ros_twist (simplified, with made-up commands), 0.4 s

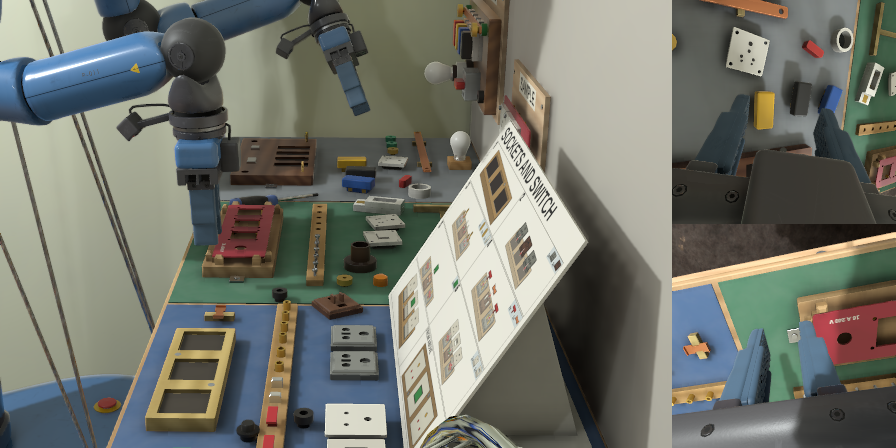R 329 -279 71, 4 0 -100, 1 100 0, 28. L 527 237 114, 34 -43 -84, -13 -90 41, 59. Base. Camera 483 -1483 510, 0 94 -34, 100 0 1

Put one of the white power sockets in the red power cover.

right_twist: {linear: {x: -0.055, y: -0.211, z: 0.007}, angular: {x: 0.01, y: 0.07, z: 0.00}}
right_gripper: {position: 0.028}
left_twist: {linear: {x: 0.055, y: 0.000, z: -0.049}, angular: {x: 0.05, y: 0.71, z: 1.18}}
left_gripper: {position: 0.059}
cmd_vel: {linear: {x: 0.000, y: 0.000}, angular: {z: 0.000}}
